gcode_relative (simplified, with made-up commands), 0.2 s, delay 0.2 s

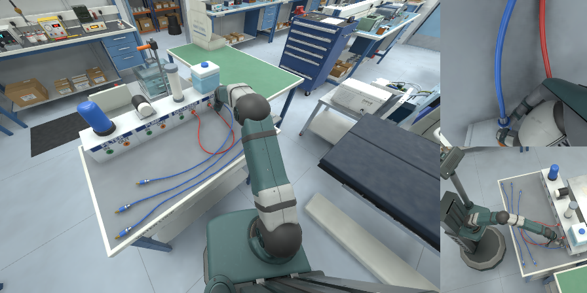R 831 67 52, 93 -23 -29, -17 44 -88, 2, tips 21 36 122, 16 62 125, 7 45 63. Base. Camera 13 163 632, 61 -7 -79, -11 -99 0

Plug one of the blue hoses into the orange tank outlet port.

G91 G1 X0.3 Y0.6 Z0.1 A0.0 B0.0 C0.0 S0.0
